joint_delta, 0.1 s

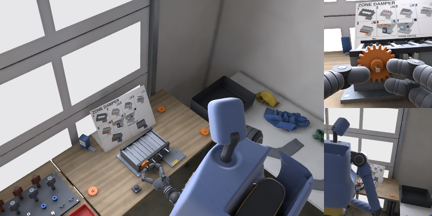R joints -12 26 -57 111 69 2 105, 545 -151 57, 99 -15 3, -15 -98 -12, 21, tips 0 -23 158, 15 21 160, -15 21 160. Torso joints 900. Base. Camera -164 689 1736, 42 -55 -72, -76 -64 5

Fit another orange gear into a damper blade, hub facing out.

R463510518527478504475499t500500500i500500500m500500499 B500500500
